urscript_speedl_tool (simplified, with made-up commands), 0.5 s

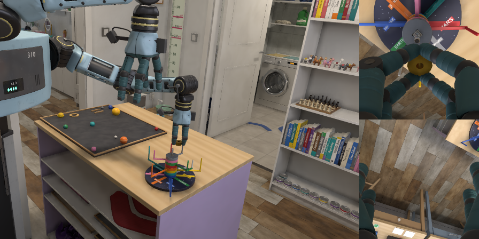R -74 182 667, 0 100 0, 30 0 95, 112, tips 19 -66 131, 19 66 131, -19 66 131, -19 -66 131. L 38 462 996, -2 100 0, -2 0 100, 0, tips 19 6 130, 19 -6 129, -19 -5 129, -19 6 130. Base. Camera 1400, 3 35 94, 100 -9 0

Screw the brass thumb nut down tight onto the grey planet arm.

right: speedl(in_tool([0.002, 0.001, -0.001, 0.00, 0.00, 0.00]), a=5)
right: rq_move(0)
right: set_thumb([0.000, 0.000, 0.000])
right: set_index([0.000, 0.000, 0.000])
right: set_middle([0.000, 0.000, 0.000])
right: set_ring([0.000, 0.000, 0.000])
left: speedl(in_tool([0.001, 0.000, 0.000, 0.00, 0.00, 0.00]), a=5)
left: rq_move(254)
left: set_thumb([0.000, 0.000, 0.000])
left: set_index([0.000, 0.000, 0.000])
left: set_middle([0.000, 0.000, 0.000])
left: set_ring([0.000, 0.000, 0.000])
set_base([0.000, 0.000, 0.000])
